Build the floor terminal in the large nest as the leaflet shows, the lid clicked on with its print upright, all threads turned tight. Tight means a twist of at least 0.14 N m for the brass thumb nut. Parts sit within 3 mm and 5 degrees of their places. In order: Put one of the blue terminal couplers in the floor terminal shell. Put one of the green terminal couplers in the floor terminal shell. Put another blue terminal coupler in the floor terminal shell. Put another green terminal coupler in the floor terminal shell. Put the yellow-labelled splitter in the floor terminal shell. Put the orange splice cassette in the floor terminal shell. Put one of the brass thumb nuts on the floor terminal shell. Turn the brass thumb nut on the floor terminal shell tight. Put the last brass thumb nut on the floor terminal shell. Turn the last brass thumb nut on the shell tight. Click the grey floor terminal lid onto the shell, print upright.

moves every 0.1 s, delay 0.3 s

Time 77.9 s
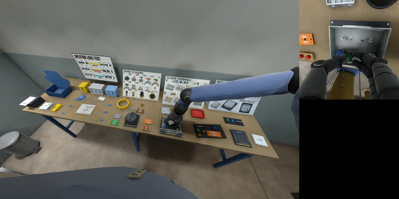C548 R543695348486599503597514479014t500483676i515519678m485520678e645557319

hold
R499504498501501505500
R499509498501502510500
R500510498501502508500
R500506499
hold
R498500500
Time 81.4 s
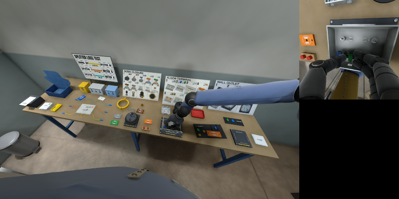C548 R543700348477597505595524478018t500480676i515521678m485521678e652563312

R505490497498498486500t500499500
R504494499498499489500i500500501
R503500499499499493500i500498500
R502503499
R500503499i500498499
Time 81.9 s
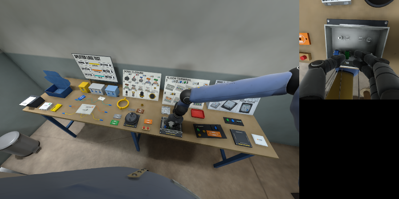C548 R545697347490599502597510480022t500478676i515524679m485521678e644558319

hold
hold
Rt500499501
hold
R499500500
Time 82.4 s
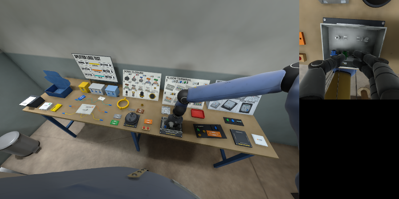C548 R546698347494600502598506480021t500478676i515522678m485521678e641557322

hold
Rt500498501
hold
R499499499
R499492499
R499485500
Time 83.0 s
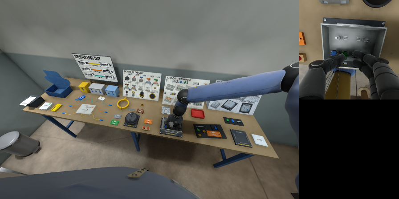C548 R547698347494600502598506480021t500478677i515521678m485521678e641557322

R499482500
R499484499t500501499
R498490498
hold
hold
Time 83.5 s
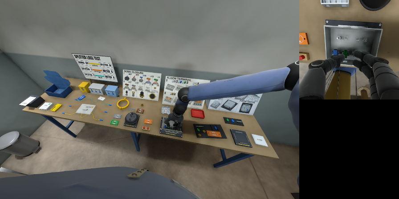C548 R547694347494600502598506480022t500477677i515521678m485521678e641554321

hold
R507492499500506499500t500491500i500508500m500509500
R516486497500512499500t500485500i500515500m500515500e516489487
R527486496500515499500i500513500e524488480
R534490494499517499500
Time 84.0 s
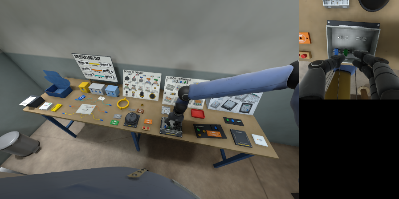C548 R546691347494600502598506480021t500478676i515521678m485521678e642552321

R537493495499518499500
R537497495500518499500
R538497495500519499500
R537497495499519499500e526498471
R537498494499518499500e526497470
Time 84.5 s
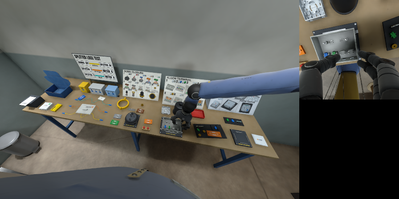C548 R562686345496600502589505454050t500463676i515536678m485536678e653548311

R537499494500518499500e525501469
R538499495500519499500e524500469
R538500494499518499500
R538498495500518499500
R538500495500519499500
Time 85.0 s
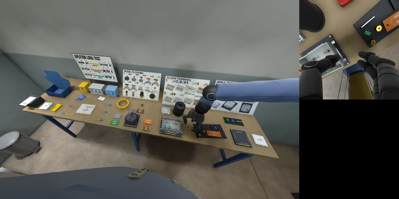C548 R582685342497600503568504426051t500463676i515536678m485536678e667547295

R538498495499519499500
R537499495499518499500
R537501495500518499500e515501471
R537504495500518499500e513502473
R536506495499518500500e513505473
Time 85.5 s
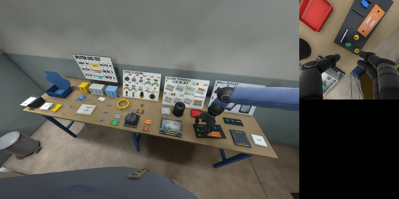C548 R604687340499600502538502408051t500463676i515536678m485536678e678549279

R535509495499519500500e510506478
R531517496500518499500e507511484
R526523496500517499500
R516522497500512499500
R507518499500507499500
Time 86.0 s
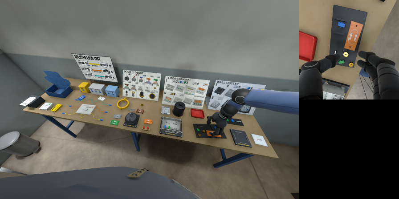C548 R624689338499600501505501400051t500463676i515536678m485536678e684550265

R501511499
hold
hold
hold
R499499499
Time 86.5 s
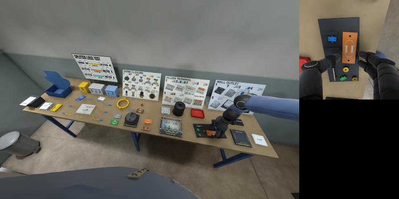C548 R632700336500600500485500401051t500463676i515536678m485536678e685555263

hold
hold
hold
hold
hold
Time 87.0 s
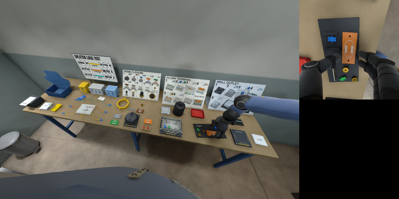C548 R632700336500600501486501401051t500463676i515536678m485536678e685556262

hold
R498498500
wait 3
R499506499
R499513499500500501500
R499514499
R499510500
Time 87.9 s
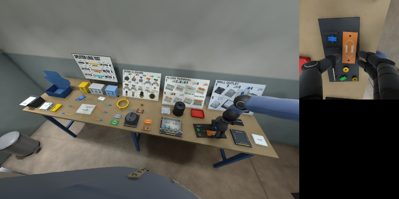C548 R632700337500600501486501401051t500463676i515536678m485536678e685556263

R499504500
hold
hold
hold
Rt500505500i500495500m500495500
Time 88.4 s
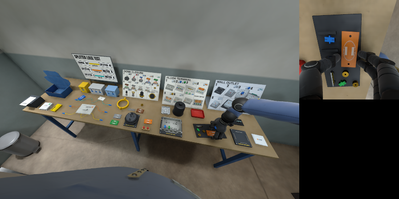C548 R632706337499600500486500401051t500463676i515536678m485536678e685559264

hold
Ri500495500m500495500
Rt500504500i500496500m500495500
Rt500502500i500499500m500498500
Rt500503499i500498499m500498499
Rt500504499i500497499m500497499
hold
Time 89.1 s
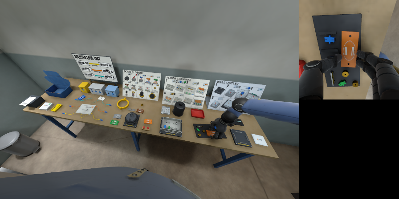C548 R632706337499600500486500401041t500468677i515531678m485531678e685559264

R499499499
Ri500497500
Rt500502500
R499499496500498499500
R499499491500494499500
R502500489500489500500
R507500492500485500500t500503499e505505487
R512500494499483500500e505509486
R514500495499482500500e504506488
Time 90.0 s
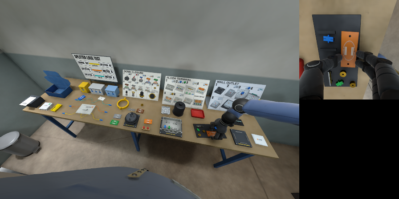C548 R632706334500600501492501400038t500469677i515529678m485529678e685559263

R514500496500481500500e503500491
R513500496500481500500e503497492
R514499496500481500500e503495492
R514500495500482500500
R513500495500482500500e503503490
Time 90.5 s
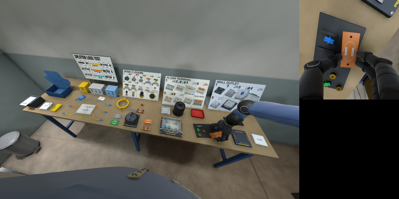C548 R639705332500600500524501403038t500469676i515530678m485529677e688560257

R513499496500482500500e504509486
R514500496500481500500e504508486
R514500495500481499500
R510499496500486499500m500499500
R505500498500493500500
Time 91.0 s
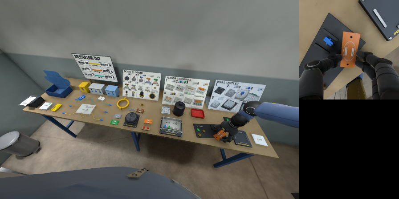C548 R646705330499600500555501416038t500469676i515529678m485529677e689560251

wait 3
Rt500502500i500499500
Rt500499500i500502500m500503500
Rt500495500i500505500m500507500
Rt500494500i500506500m500508500
Rt500494501i500506501m500505501
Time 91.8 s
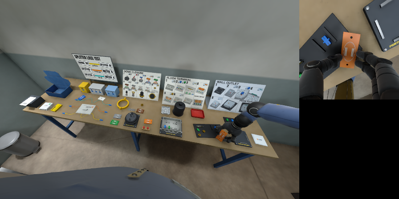C548 R650706329499600501568501427038t500469676i515529678m485528677e690560248

Rt500496501i500507501
Ri500507501
Ri500507501
Ri500506501
hold
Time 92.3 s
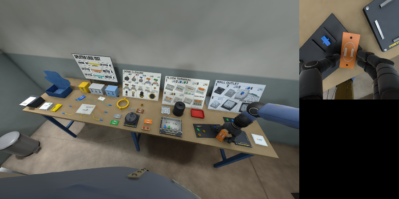C548 R650706329500600501568501427049t500463676i515533678m485536678e690560248

Ri500501500
R498494500500501499500t500504500i500490500m500494500
R498485500500503498500t500505500i500488500
R497480505501506497500t500505500i500494500m500494500
R497482511502511495500t500505500i500495500m500495500
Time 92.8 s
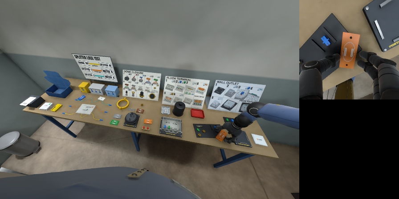C548 R650706329500600501568501427053t500462677i515539678m485536678e690560248

R497486516502515493500t500502499i500497499m500498499
R496490519501516493500t500508498i500492498m500494498
R496493521501515493500t500503499i500497499m500498499
R496495522501515492500t500508499i500494499m500493499
R497496521501516492500t500498501i500503501m500502501e486499536
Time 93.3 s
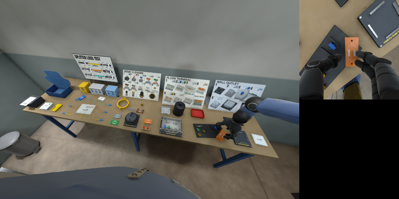C548 R650698334508600503553498415036t500469676i515528678m485528678e689557251

R496497520500516492500
R496500519500514493500
R496505517499512494500
R498506510499508495500
R498502504500504497500
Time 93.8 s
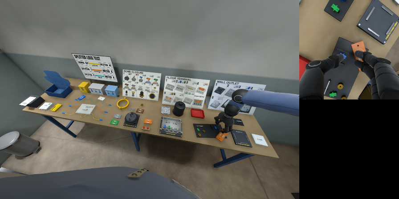C548 R649696345521598499526494404032t500472676i515526678m485526678e683556268

hold
hold
R499499499
hold
hold
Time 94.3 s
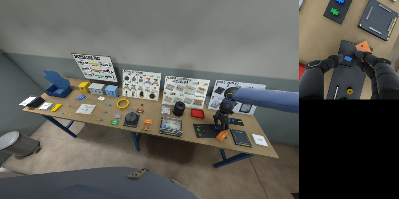C548 R648698349526597496516492402033t500471676i515527678m485527678e678558277

R499499500
hold
hold
hold
hold
hold
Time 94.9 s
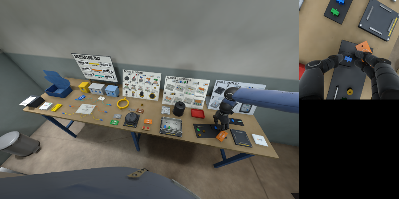C548 R649699349526597496516492402033t500471676i515527678m485527678e678559278

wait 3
R498498499
hold
hold
R499498499
hold
R499499499
R498506499
R497512499
R498513499
R499509500500499500500
R499505499
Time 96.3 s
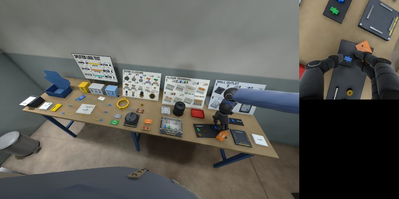C548 R648701349526597496516492402033t500471676i515527678m485527678e678559278

R498501499500500500500
hold
R499499499t500500501
Rt500503501i500496500m500496500
Rt500504500i500495500
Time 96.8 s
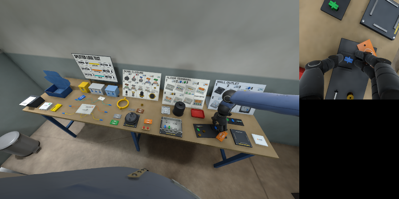C548 R648705349526597496516492402033t500471676i515527678m485527678e677562279

Rt500505500i500495500m500495500
Rt500506500i500495500m500495500
Ri500495500m500496500
Rt500502499i500499500m500499500
Rt500503498i500499499m500499499
Rt500503499
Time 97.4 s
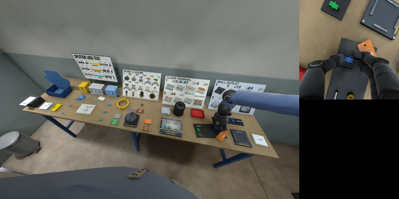C548 R648704349525597496516492402024t500475677i515522678m485522678e677562279

Rt500504500i500498500m500498500
Rt500503500i500499500
hold
R498499498500501500500m500497499
R496499494500508500500
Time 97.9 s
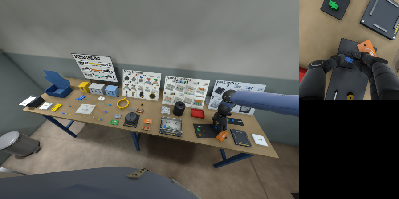C548 R648704349525597496516492402020t500477677i515518678m485521678e677562279

R493499490500514500500
R491499488500517499500
R490499488500518499500
R490499488499518500500e498504503
R491499488499518500500e498502503
R491499488500518500500e497499505
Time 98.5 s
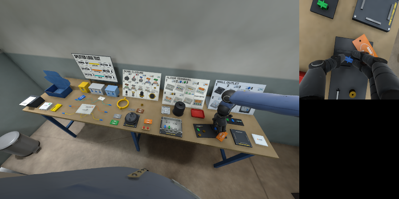C548 R646705346524597492499492400020t500477677i515518677m485521678e677563279

R491499488500518500500e497493506
R491499487499518500500e498496504
R491499487499518500500e501503498
R491500487500518500500e502506496
R492500488500518500500
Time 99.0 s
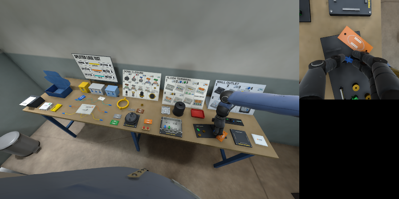C548 R642705340520597485466492406020t500477677i515518677m485520678e676563280

R492499488499518500500
R491500487499518500500
R491500487500518500500
R492500488500516500500e502500496
R495500492499510500500e501495499
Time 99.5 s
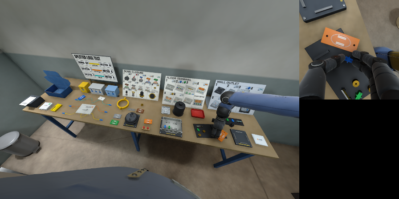C548 R637705333514597479437492422020t500477677i515518677m485520678e677564279

hold
hold
hold
hold
Rt500501500m500499500
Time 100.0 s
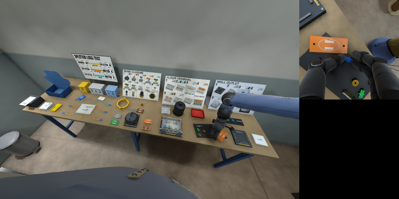C548 R635704329509597476421492439020t500477677i515518677m485520678e679563277

Rt500499500i500501500m500501500
Rt500497500i500503500m500502500
Rt500496500i500504500m500504500
Rt500495500i500505500m500505500
R499499499t500494500i500506500
Rt500493501m500503500
hold
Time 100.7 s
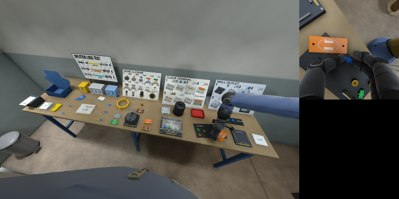C548 R634704329509597476422492439024t500476676i515521677m485523678e679563277

Rt500494501i500502500
hold
hold
Rt500495502i500500501
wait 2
R500493500501502500500t500501501i500496500m500496500
R500487500501505501500t500504500
R500488500501510501500t500503499i500499499m500501500
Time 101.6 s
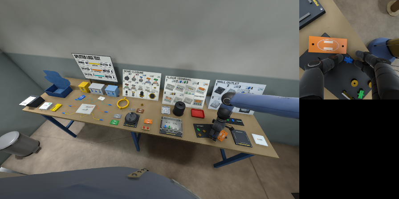C548 R634704329509596475422492439034t500471676i515527678m485527678e679563277

R499494499502515501500t500506498i500495499m500497499
R499498499502518501500t500503500i500499500m500499500
R499498499502518501500t500506499i500495499m500495499
R499498500502518501500t500512496i500490497m500490497
R499498500503518501500t500499501i500501501m500500501
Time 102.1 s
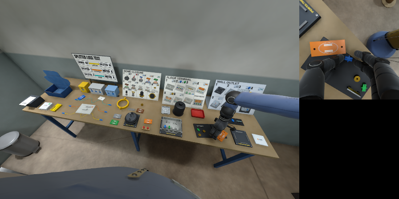C548 R634701329504597477412492453026t500475676i515522678m485524677e681562272

R499498499503518500500t500495502e506503485
R499498499502518500500i500506502
R498497500503518500500
R499498499503518500500m500501500
R499498498503518500500
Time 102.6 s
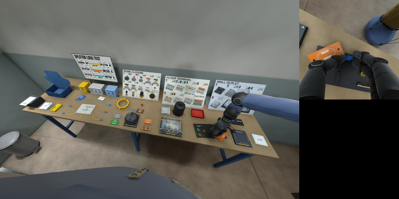C548 R634701329495598481401492485021t500477676i515521678m485521678e684565264

R498498499502518500500
R499498499502518500500e505502485
R499498500503518500500
R498498499503518499500
R498498499502518499500
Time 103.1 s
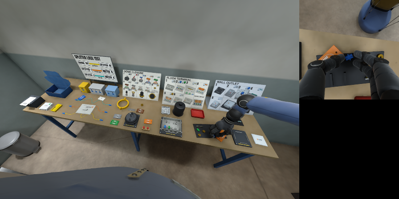C548 R634701329490599487402492518024t500476677i515523678m485522678e687567256

R498498498502517499500
R498498499502517499500
R498498499503518498500e503500489
R498498499502518498500
R498498499502518498500
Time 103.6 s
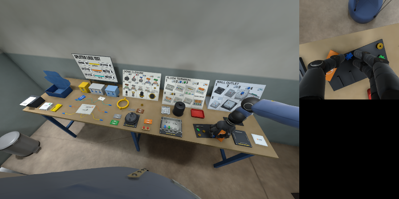C548 R634701329489599495413493549024t500476677i515523678m485523678e689568249

R498498500502518498500
R498498499502518498500
R498498499502518498500
R499498499502518498500
R498497499501518498500
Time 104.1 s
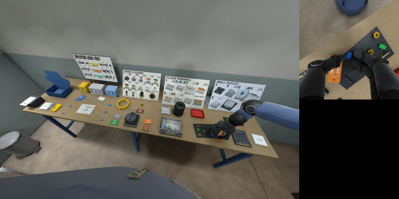C548 R634700330492600502434493575024t500476677i515523678m485523678e690569245

R498498499501517498500e500499500
R497498500501516498500
R498498500501510499500
hold
hold
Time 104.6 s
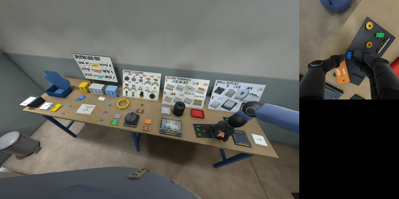C548 R634700330497600506462493592024t500476677i515523678m485523678e691570243

hold
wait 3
R499507499499500499500
R500514499
R500515499
R500511499
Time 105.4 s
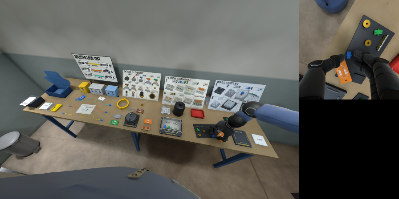C548 R633700330497600507468492594024t500476677i515523678m485523678e691570243

hold
R499500499
hold
Ri500501500m500501500
Rt500504500i500496500m500497500
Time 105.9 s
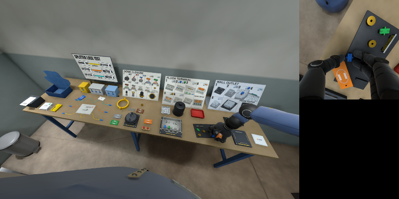C548 R634706330498600506468493594024t500476677i515522678m485522678e690573244

Rt500505500m500496500
Rt500505500i500496500
Rt500505500i500495500m500495500
Rt500503500i500495500m500495500
Rt500502499i500498499m500498499
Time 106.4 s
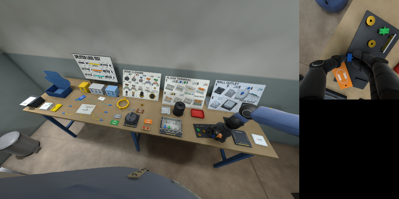C548 R634706330498600507468493594018t500480677i515520678m485520678e690573244

hold
Rt500503499i500496499m500497499
hold
hold
hold
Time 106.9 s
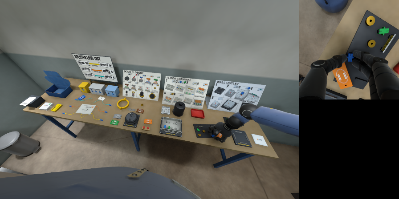C548 R634706330498600507468493594015t500482676i515520678m485519678e690573244

R499499498
R499497498
R499494498
R499489499
R497483500499498499500
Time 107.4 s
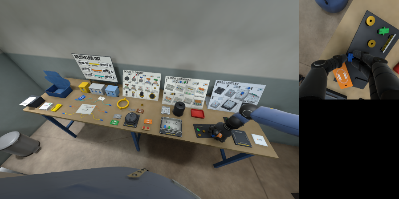C548 R634706330498600507468493594014t500483677i515519678m485519678e690573244

R494479501497495498500
R485476503495490497500
R474475506493487497500e490489538
R463479508492485496500e484489552
R457485509492484495500e477483564
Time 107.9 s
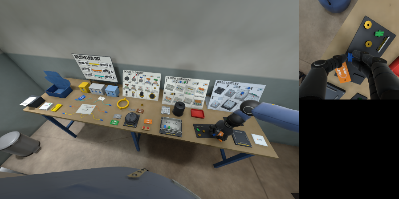C548 R632699330499600504463496593014t500483677i515518678m485519678e690570246

R454490509492483495500e470482570
R453493510492483494500
R453496509492483494500
R453498508493484493500
R453498508494484493500e454501561
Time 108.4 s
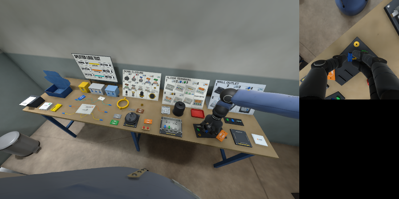C548 R613690334507599492438511578013t500483677i515518678m485519678e681562273

R453498509494483493500e449499560
R455498509495484492500e445492558
R457499507496485492500e441486555
R458499507496485493500e438484551
R459500507496486493500e436486546
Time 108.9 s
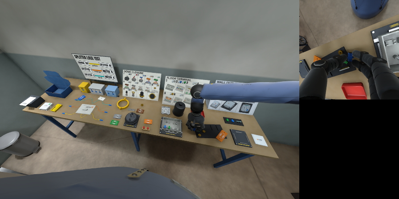C548 R589690339523596485420527553013t500483677i515518678m485519678e657562306

R459502507497486493500e434489541
R460503507498486493500e432491536
R464506506498488494500e435493530
R473509504499492496500e448492521
R484508502500496498500
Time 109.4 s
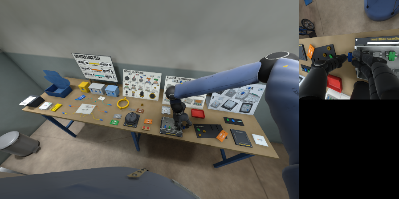C548 R568691343540591488413541528013t500483677i515518678m485519678e624554333

R493506500500498499500e483496506
Re495497502
hold
R499497499
hold
